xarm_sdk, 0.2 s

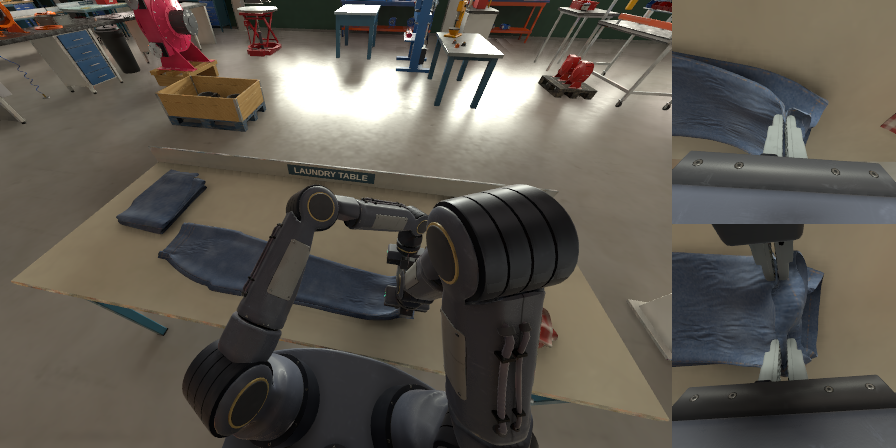R 347 -126 899, 20 -5 -98, 0 -100 5, 8. L 440 -125 899, -31 -4 -95, -1 -100 5, 3. Base. Head 11 49. Camera 50 15 1581, 64 13 -75, 20 -98 0
right.set_servo_cartesian([347.4, -125.5, 899.0, 176.9, -11.7, 0.7])
right.set_gripper_position(58)
left.set_servo_cartesian([439.6, -124.9, 898.7, 177.2, 18.0, -1.3])
left.set_gripper_position(26)
base.move(0.0, 0.0, 0.0)
head.move(11.4, 48.7)

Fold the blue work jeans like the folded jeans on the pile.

right.set_servo_cartesian([347.8, -125.0, 904.6, 176.6, -11.8, 0.7])
right.set_gripper_position(36)
left.set_servo_cartesian([440.2, -123.0, 904.1, 177.1, 18.1, -1.4])
left.set_gripper_position(0)
base.move(0.0, -0.1, 0.0)
